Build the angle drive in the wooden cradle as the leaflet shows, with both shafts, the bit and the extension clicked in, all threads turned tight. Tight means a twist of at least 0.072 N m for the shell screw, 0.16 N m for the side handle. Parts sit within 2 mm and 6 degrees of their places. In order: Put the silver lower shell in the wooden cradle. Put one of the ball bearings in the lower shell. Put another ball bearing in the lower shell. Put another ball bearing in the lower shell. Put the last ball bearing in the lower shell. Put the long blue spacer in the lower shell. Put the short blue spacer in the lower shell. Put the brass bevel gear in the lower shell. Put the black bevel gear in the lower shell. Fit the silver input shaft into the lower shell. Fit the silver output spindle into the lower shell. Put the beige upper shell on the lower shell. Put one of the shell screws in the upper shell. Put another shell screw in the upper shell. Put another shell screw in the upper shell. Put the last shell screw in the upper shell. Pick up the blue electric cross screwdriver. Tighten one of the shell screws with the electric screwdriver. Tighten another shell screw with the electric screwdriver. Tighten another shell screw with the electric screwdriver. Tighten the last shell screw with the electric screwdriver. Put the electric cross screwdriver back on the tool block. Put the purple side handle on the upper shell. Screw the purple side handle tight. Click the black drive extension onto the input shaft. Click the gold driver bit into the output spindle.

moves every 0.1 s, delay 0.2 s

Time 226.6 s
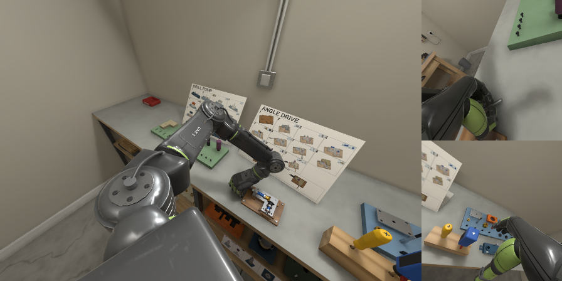C540 R618569250500600500583500556096t515488623i521606624m504606625r487607622l472604602e613551167 L534649339500600500600500506000t518465606i519446607m506456572r490460564l479461558e499560351 E555540

Lm500500497r500500497l500500498
L499499500m500500497r500500497l500500498
L497499503
L495499506m500500497r500499498l500499498
L495499507
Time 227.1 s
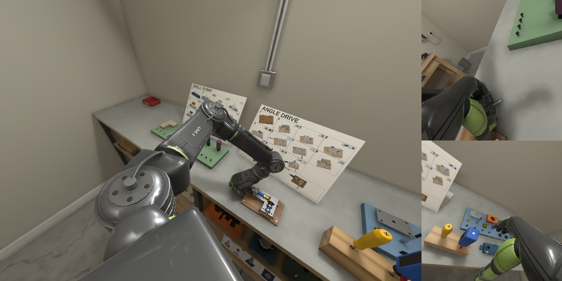C540 R618569250500600500583500556096t515488623i521606624m504606625r487607622l472604602e613551167 L533649340500600500600500506000t518465606i519446608m506456567r490460559l478460554e499560351 E555540

L495498508
L495498508m500499499r500499499
L495498508
L495499507
L496499505t500497499i500502499
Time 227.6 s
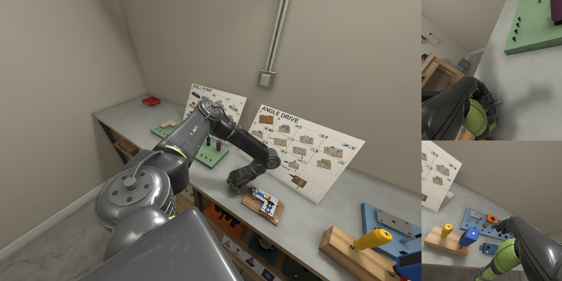C540 R618569250500600500583500556096t515488623i521606624m504606625r487607622l472604602e613551167 L531649344500600500600500506000t518465606i519446608m506456564r490459558l478459552e496560352 E555540

L497499502t500499500i500501500
Lt500502500i500498500
Lt500504500i500496500
Lt500507501i499491500m500501501r500501501l500500501
Lt500504500i499491500m500501505r500501504l500501504
